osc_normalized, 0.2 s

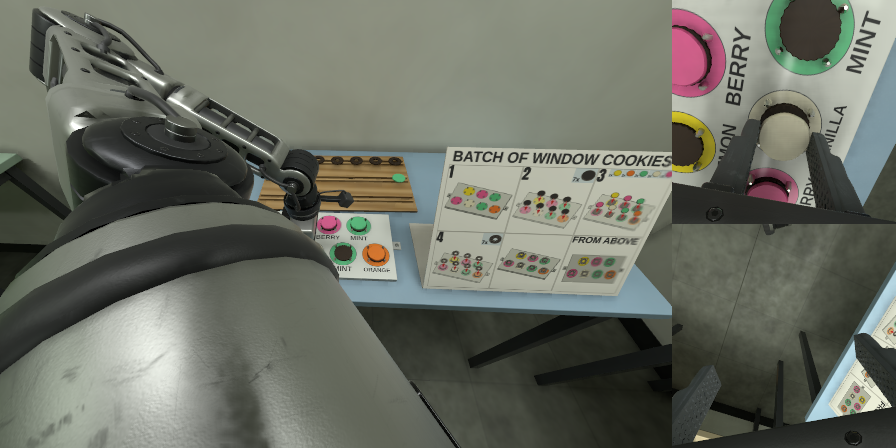R 305 -153 400, 0 0 -100, 0 100 0, 110. L 203 367 44, 0 0 -100, -58 -82 0, 39. Base. Head 57 50. Camera 82 65 500, 35 54 -77, 84 -54 0

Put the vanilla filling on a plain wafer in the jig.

[0.000, 0.000, 0.000, 0.000, 0.000, 0.000, -1.00, -0.003, -0.001, -0.049, 0.000, 0.000, 0.000, 0.31, 0.000, 0.000, 0.000, 0.000, 0.000]
